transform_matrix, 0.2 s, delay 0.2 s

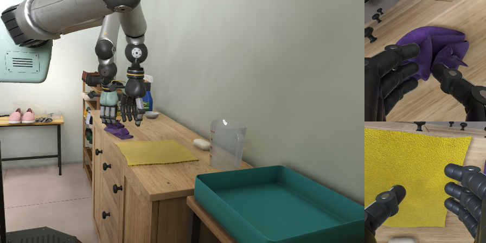R 399 -232 116, 1 5 -100, -18 98 5, 45, tips 0 -32 145, 23 30 147, 0 30 147, -23 30 147. L 376 44 48, 14 23 -96, 51 81 27, 15, tips 0 17 145, 23 -15 146, 0 -15 146, -23 -15 146. Base. Camera 127 -1243 353, 41 89 -22, 91 -40 7
right matrix: -0.983 -0.182 0.013 0.399 -0.181 0.982 0.050 -0.232 -0.022 0.047 -0.999 0.116; gripper: 0.045; thumb: 0.000 -0.032 0.145; index: 0.023 0.030 0.147; middle: 0.000 0.030 0.147; ring: -0.023 0.030 0.147
left matrix: -0.846 0.513 0.144 0.376 0.532 0.814 0.233 0.044 0.002 0.274 -0.962 0.048; gripper: 0.015; thumb: 0.000 0.017 0.145; index: 0.023 -0.015 0.146; middle: 0.000 -0.015 0.146; ring: -0.023 -0.015 0.146
base: 0.000 0.000 0.000

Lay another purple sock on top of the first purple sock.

right matrix: -0.983 -0.182 0.013 0.399 -0.181 0.982 0.051 -0.233 -0.022 0.048 -0.999 0.116; middle: 0.000 0.031 0.147; ring: -0.023 0.031 0.147
left matrix: -0.846 0.523 0.101 0.368 0.533 0.830 0.166 0.033 0.003 0.194 -0.981 0.048; gripper: 0.023; thumb: 0.000 0.020 0.145; index: 0.023 -0.019 0.146; middle: 0.000 -0.018 0.146; ring: -0.023 -0.019 0.146
